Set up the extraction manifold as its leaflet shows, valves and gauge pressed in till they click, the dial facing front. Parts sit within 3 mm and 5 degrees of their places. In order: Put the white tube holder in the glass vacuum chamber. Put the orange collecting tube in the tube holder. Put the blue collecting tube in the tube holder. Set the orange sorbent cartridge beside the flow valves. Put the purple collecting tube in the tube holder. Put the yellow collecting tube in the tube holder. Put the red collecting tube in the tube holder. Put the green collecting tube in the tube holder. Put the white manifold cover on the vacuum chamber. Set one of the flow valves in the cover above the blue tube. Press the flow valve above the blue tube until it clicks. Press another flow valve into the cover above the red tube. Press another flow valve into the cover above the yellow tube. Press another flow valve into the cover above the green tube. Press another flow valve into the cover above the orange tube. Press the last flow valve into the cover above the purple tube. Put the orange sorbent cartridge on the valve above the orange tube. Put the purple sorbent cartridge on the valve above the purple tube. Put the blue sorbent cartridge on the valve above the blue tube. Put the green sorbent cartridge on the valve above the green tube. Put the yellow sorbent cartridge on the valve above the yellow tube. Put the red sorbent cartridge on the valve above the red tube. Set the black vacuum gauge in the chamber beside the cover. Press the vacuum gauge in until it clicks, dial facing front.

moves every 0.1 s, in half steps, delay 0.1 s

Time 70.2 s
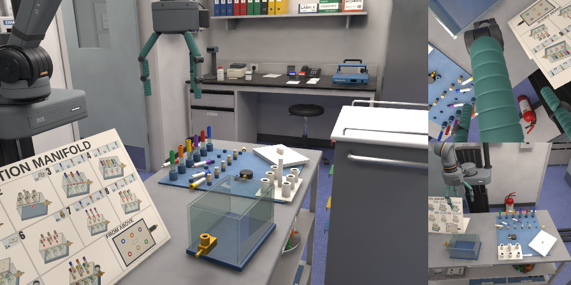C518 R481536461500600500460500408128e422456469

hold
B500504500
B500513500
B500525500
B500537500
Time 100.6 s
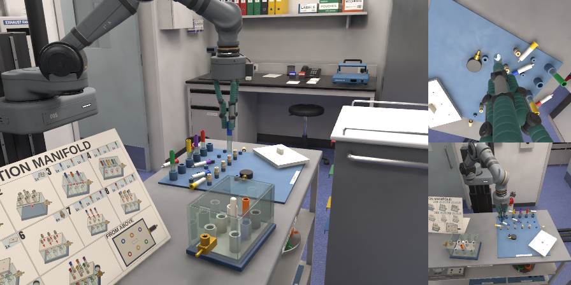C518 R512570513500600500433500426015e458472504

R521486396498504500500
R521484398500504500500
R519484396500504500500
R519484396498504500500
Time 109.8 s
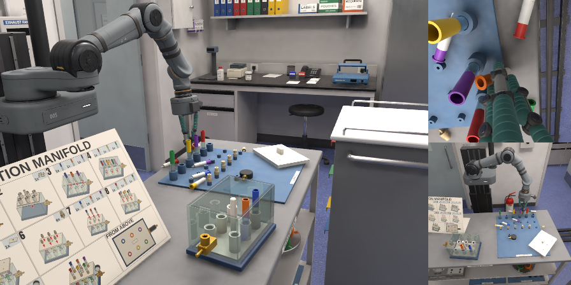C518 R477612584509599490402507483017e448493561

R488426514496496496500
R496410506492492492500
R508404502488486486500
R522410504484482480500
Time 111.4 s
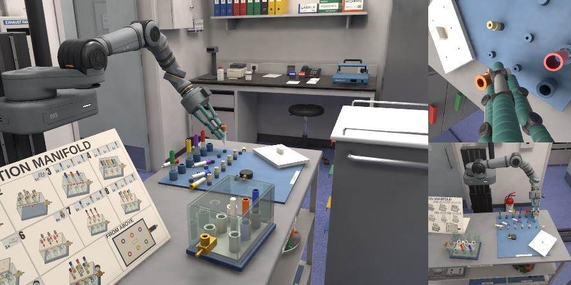C518 R507603597560574471430533437017e442506581

R500502500
hold
R500502500
R502508500500500502500
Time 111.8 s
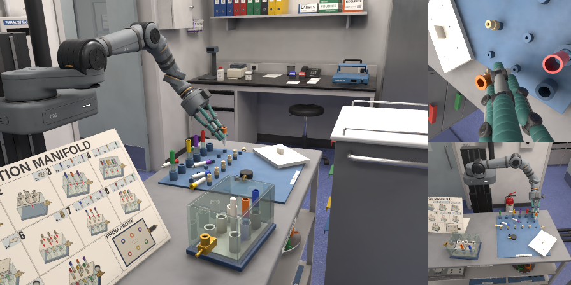C518 R507604597561574472430533437017e442507581

R502514500
R500518500502500502500
R500520500
R500520500
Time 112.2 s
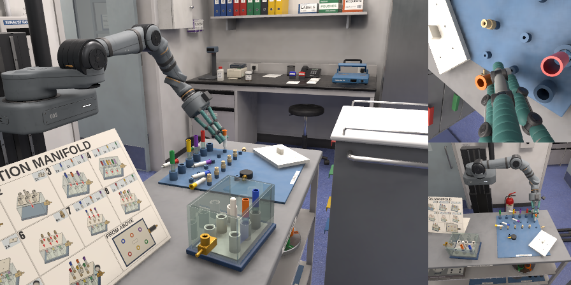C518 R508606597560575472430533437017e443509581

R500520500
hold
R500504500
hold
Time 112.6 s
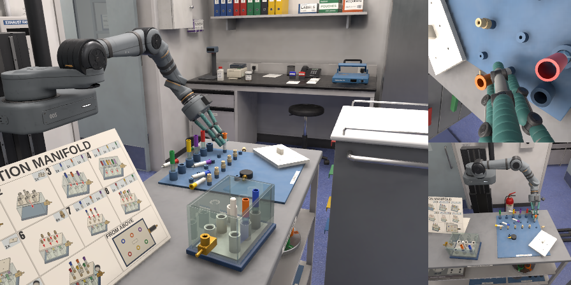C518 R508610597560575472430533437017e443512581

hold
R500504500500500502511
hold
hold
hold
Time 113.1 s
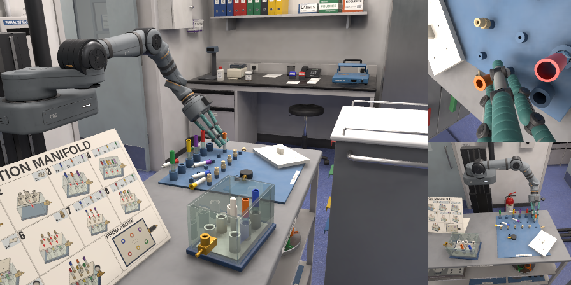C518 R508610597560575472429533437027e443512581

hold
hold
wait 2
R488480504
R478458510
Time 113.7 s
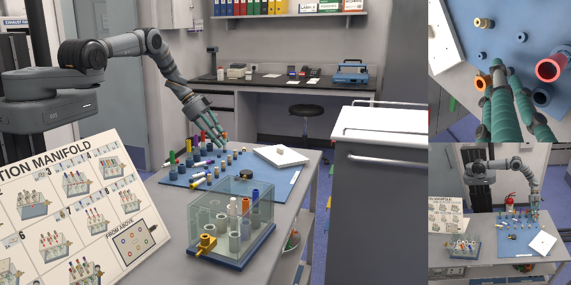C518 R508610597559576472429533437029e443512581

R478448510
R486450506
R494468502
R500490500498500500500
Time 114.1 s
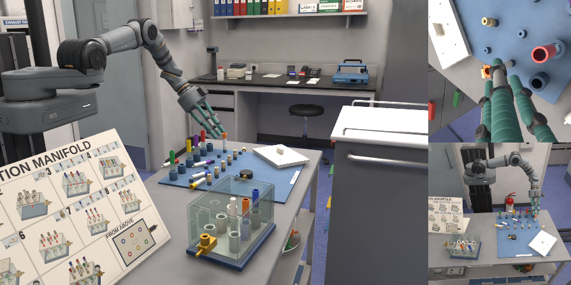C518 R504600599560576473430533437029e440504581

hold
hold
hold
hold
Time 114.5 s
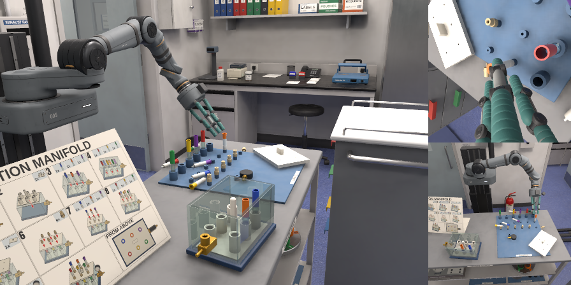C518 R504599599560575472430532437029e440503581

R500496500
R500482500e500480500
R500466500e500464500
R500456500e500458500
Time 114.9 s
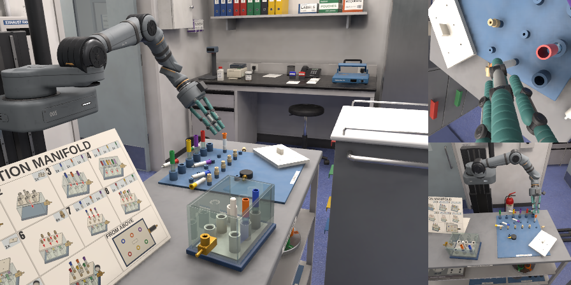C518 R504597599560575472430532437029e440501581

R498458498e500460498
R500466500e500464500
R500482500e502480502
Re500494502
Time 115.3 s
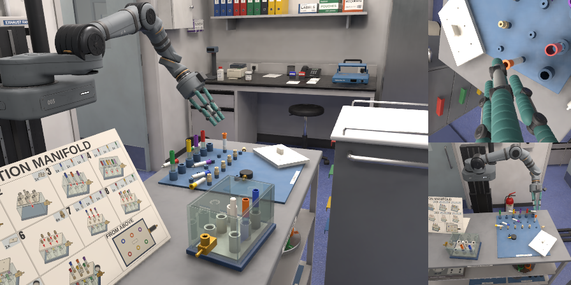C518 R504587599560575472430533437029e440492581

hold
hold
hold
R484498480506502510503
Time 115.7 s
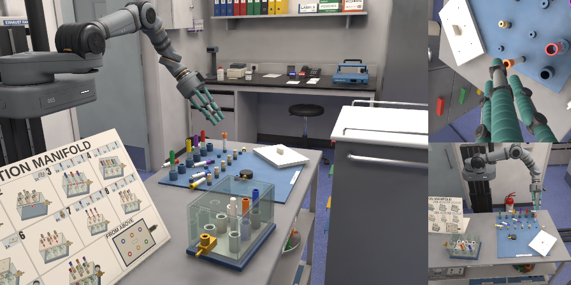C518 R504587599560575472430533437029e440491581

R470496464512504520500
R466494456516506528500
R466496458516506532500
R466496462516506534500
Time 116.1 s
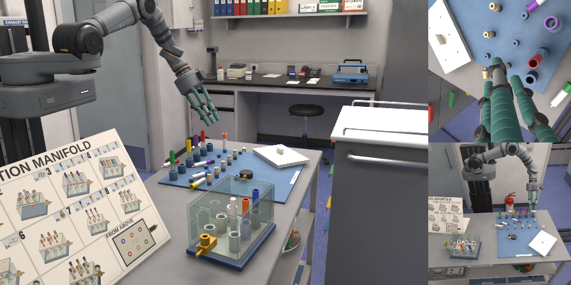C518 R497587591547586478423527442032e441484573

R466496464518508534500
R468496462518508534500
R468494460518506534500
R466494460518506532500
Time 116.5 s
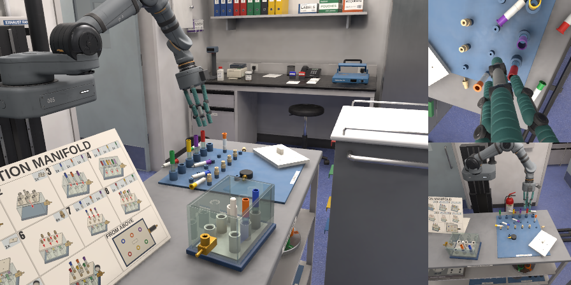C518 R490586583524596488416514448032e446474561

R464498462518506532500
R472514470514506528500
R482528478512504520500
R490522490506502512500
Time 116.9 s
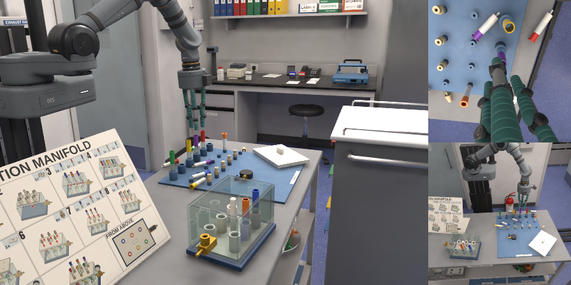C518 R484586576505600497412503452032e451470550

R496508496
hold
hold
R500518498
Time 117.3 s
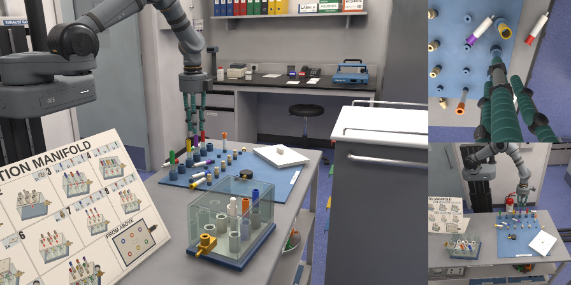C518 R483589575500600500412500453032e453472548

R500538498
R500544498
R500536500
R500520500
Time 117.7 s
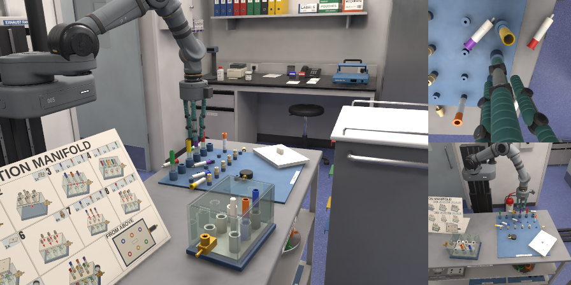C518 R483597575500600500412500453032e455476550

hold
hold
R500500500500500500478
hold
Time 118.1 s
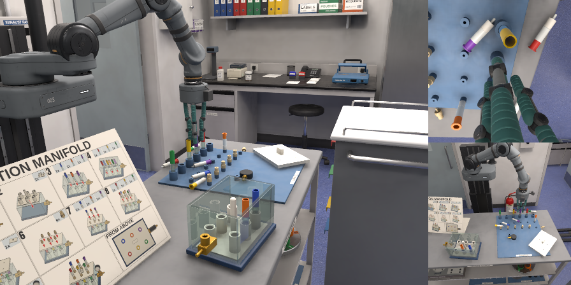C518 R483598575500600500412500453032e456478551

hold
hold
hold
hold
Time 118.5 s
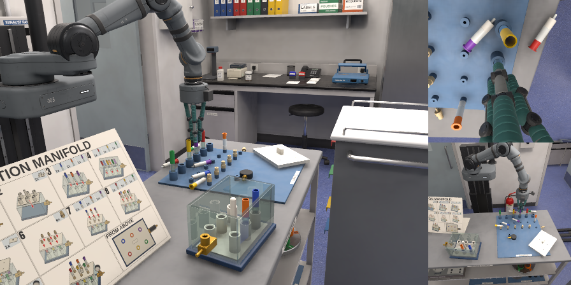C518 R483598575500600500412500453016e456478551

hold
R500500500500500500494
hold
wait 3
R500470500
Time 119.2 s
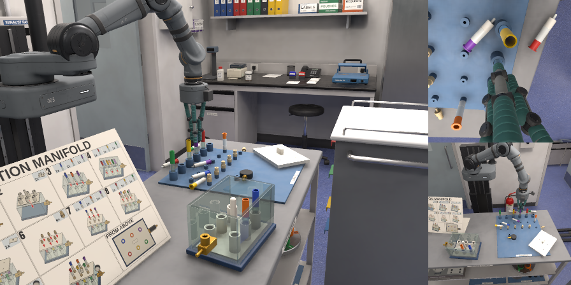C518 R483598575500600500412500453015e456478551

R500440496
R502428480
R506434456
R515454428
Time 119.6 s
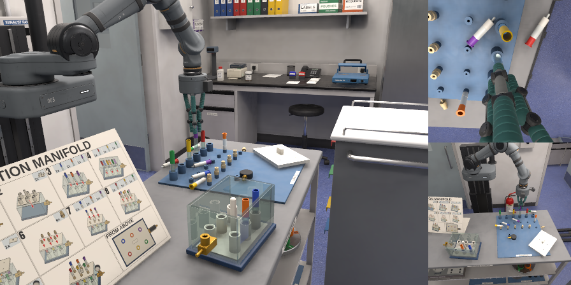C518 R483588573501600500412500453015e453470547

R519476408
R519484398
R517484398
R517484398
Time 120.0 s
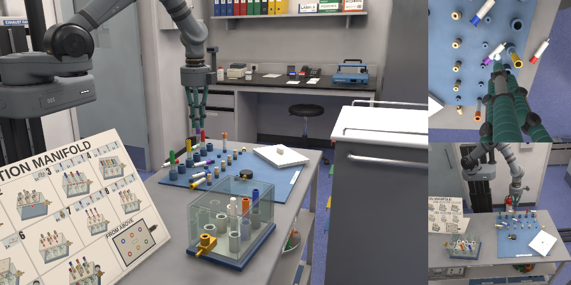C518 R487581554500600500412500453015e453463532

R517484398
R519484398
R519484398
R519484398
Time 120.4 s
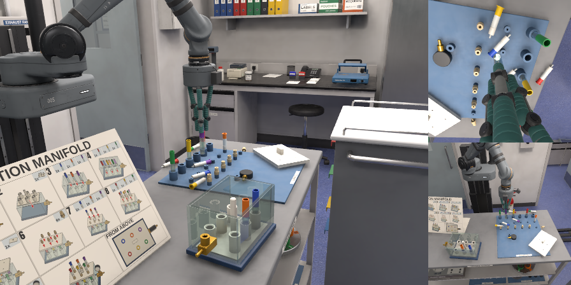C518 R490577532500600500412500453015e453460517

R517484398
R519484400
R519484400
R519484400
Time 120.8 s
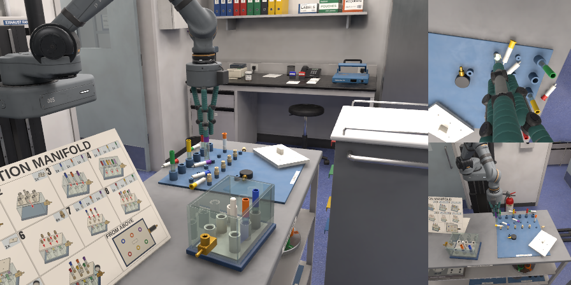C518 R494573510500600500412500453015e453458502

R519484398
R519484398
R519484398
R517484398
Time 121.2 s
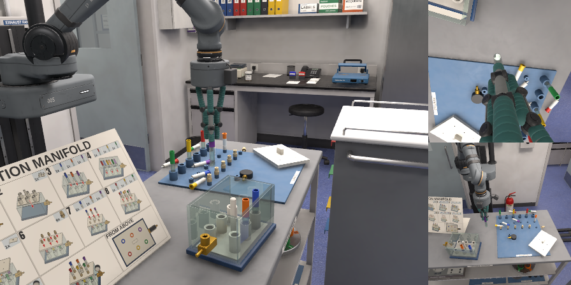C518 R498570487500600500412500453015e452459489

R517484400
R519484398
R519484398
R519484400
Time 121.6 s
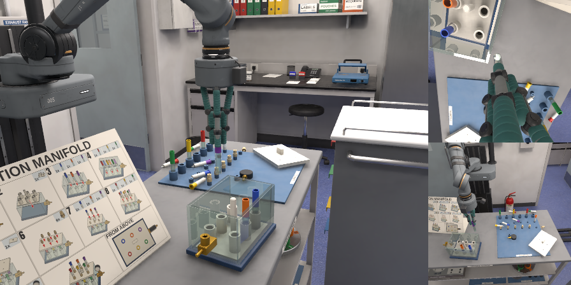C518 R502566465500600500412500453015e453462477

R519486398498498500500
R519494398
R519506402
R519534414
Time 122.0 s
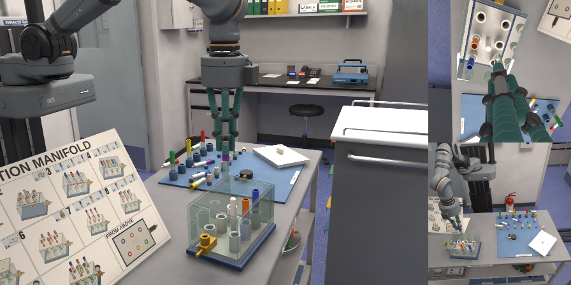C518 R506563443499600500412499452015e455470465

R515560430
R510570458
R508562482
R506536496
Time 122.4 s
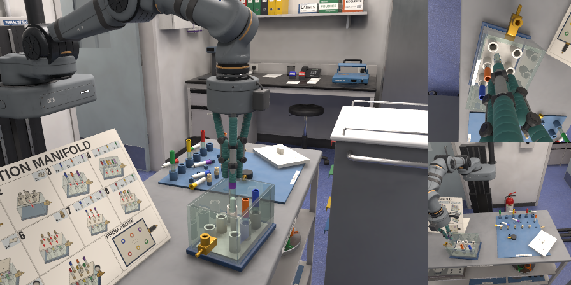C518 R508574428499600501412499452015e460486456

hold
R500500502
hold
hold
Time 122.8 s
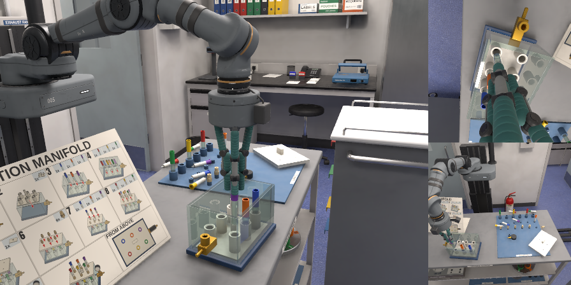C518 R509579427500600499412499452015e460488456

R500520500
R500536500502500500500
R500536500
R502526498
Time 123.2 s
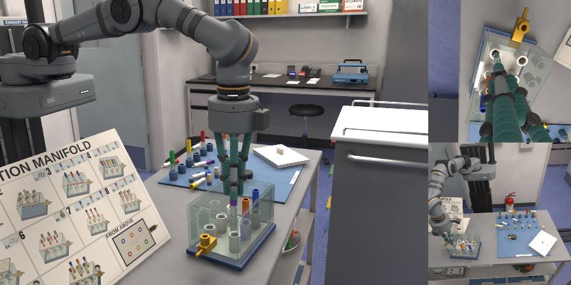C518 R508582427499600500412499452015e461491455

R500526500
R500532500500500498500
R500536500
R502534500
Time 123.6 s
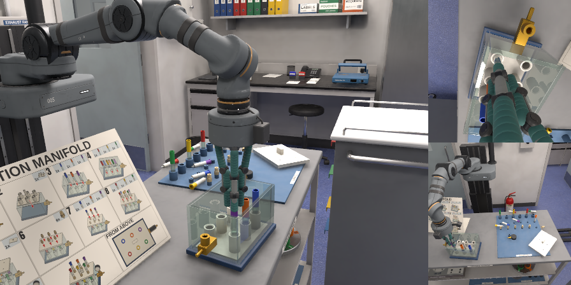C518 R509588427500600501412500452015e461495455

R502528500
R502518500
R500508500
hold
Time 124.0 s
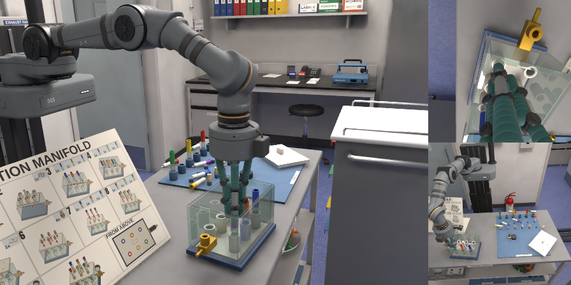C518 R509596427500600501412500452015e462499454

hold
R500502498500500500510
R500502500500500500506
hold
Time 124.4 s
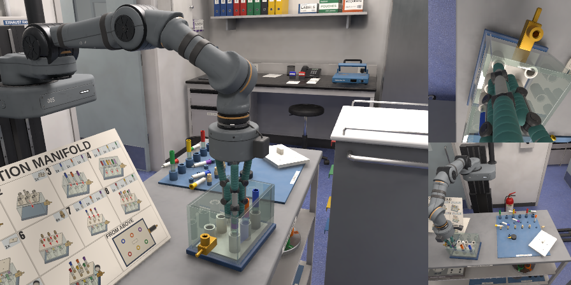C518 R509596427500600501412501452015e462499454

hold
hold
hold
R500468500
R498438506500500500511
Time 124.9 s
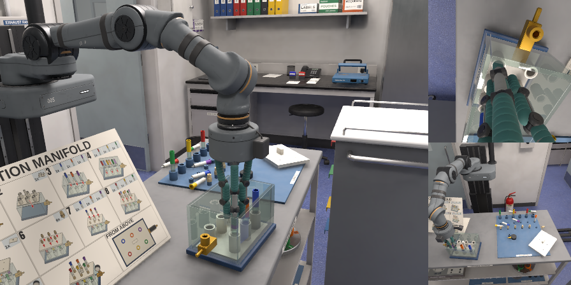C518 R509596427500600501412501452021e462499454

R490438536
R481458568
R477480592e488428542
R475498604e490444548
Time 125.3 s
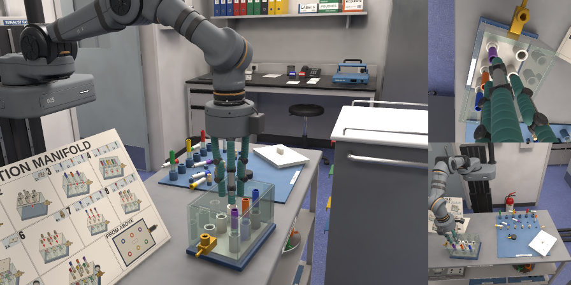C518 R507584434501600500412501452032e460484459

R473506606e494456552
R473506606
R473504608
R473504608
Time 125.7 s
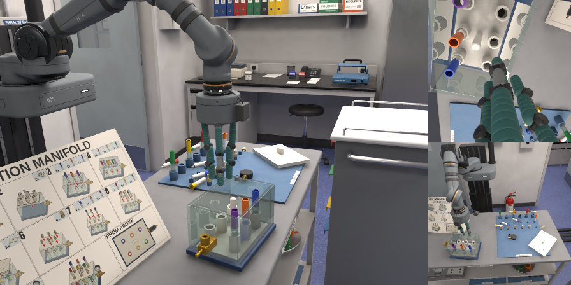C518 R502585457501600500412501452032e458473470

R473506608
R473506608
R475504606
R475504606
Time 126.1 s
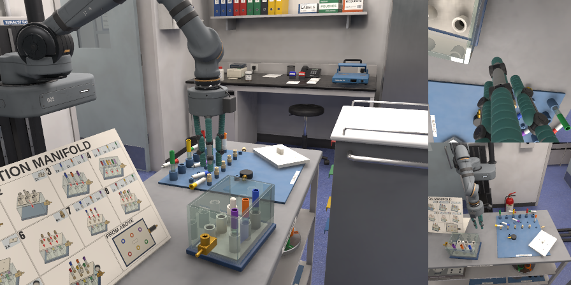C518 R496586481501600500412501452032e457467484

R473506608
R473506608500500502500
R475504606
R475504606
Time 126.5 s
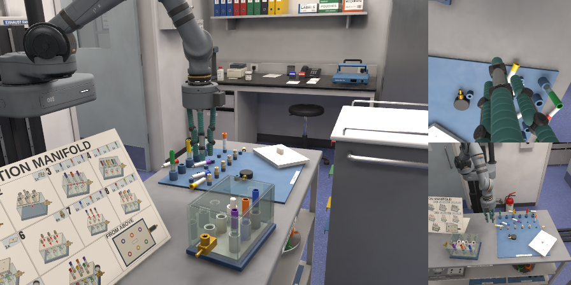C518 R491587502501600500412500453032e457464500

R475506606
R473506606
R473504608
R473504608e483510570
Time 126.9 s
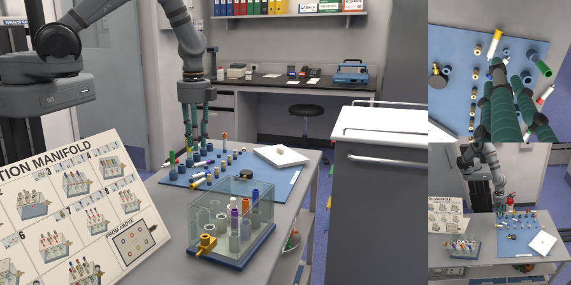C518 R485588528500600500412500453032e456464517

R475506606e485512570
R475504602
R479504590
R483504572
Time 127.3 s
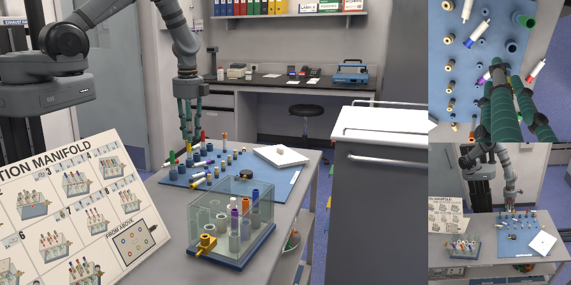C518 R479589551500600500412500453032e453466533

R490502540
R496500512
hold
hold
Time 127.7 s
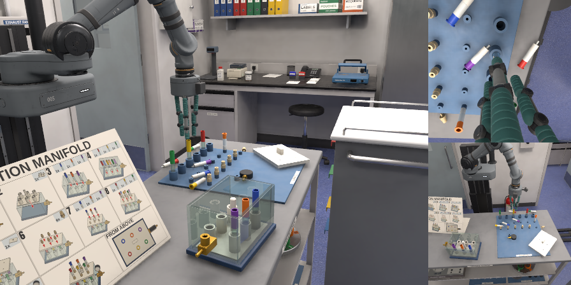C518 R477590561500600500412500453032e451467540

R502518498
R502536498
R504542498
R502536498
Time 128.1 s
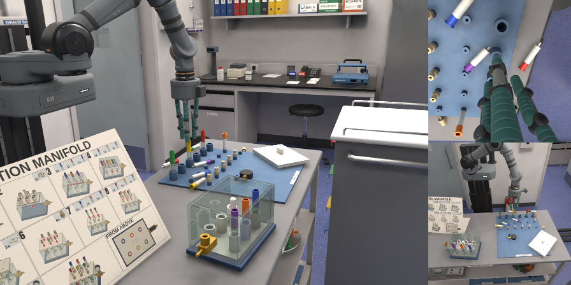C518 R477592561500600500412500452032e453469541

R500522500
hold
hold
R500498500500500500478
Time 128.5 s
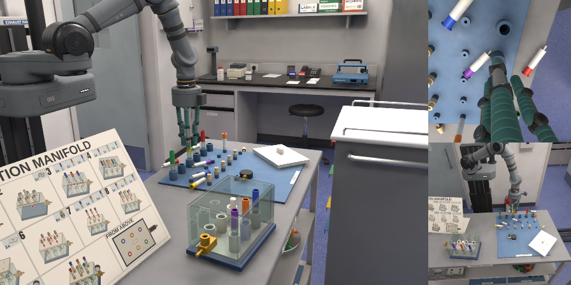C518 R477599561500600500412500453032e455473542

R500500500
hold
hold
hold
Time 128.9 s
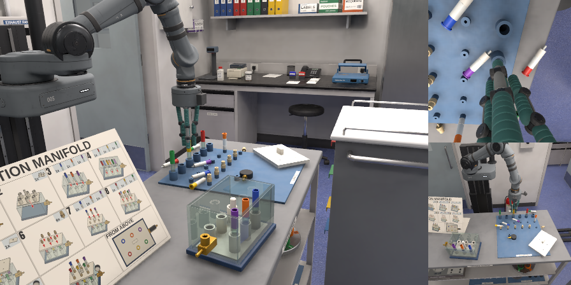C518 R477598561500600500412500453020e455473542

hold
hold
R500500500500500500494
hold
hold
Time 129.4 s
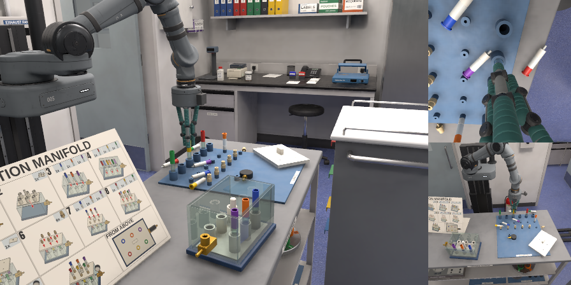C518 R477598561500600500412500453015e455473542

hold
hold
R500470498
R500438496
R502428480500502500504
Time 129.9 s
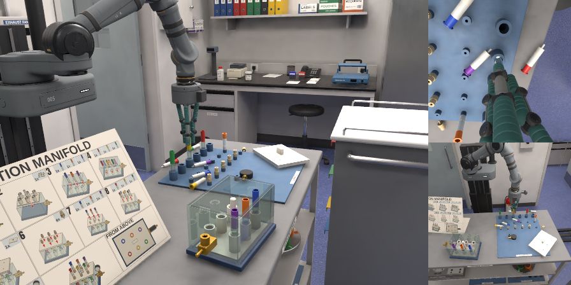C518 R477594561500600500412500453014e454471542

R508434456500506500500
R517452428500510500500
R521470408500512502500
R523480398498512502500
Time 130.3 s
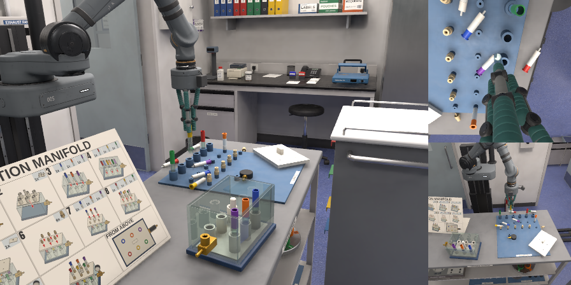C518 R479582552501600501410501456014e450461531

R523480398498514500500
R523480400498516500500
R521480398500516500500
R523480398500516500500
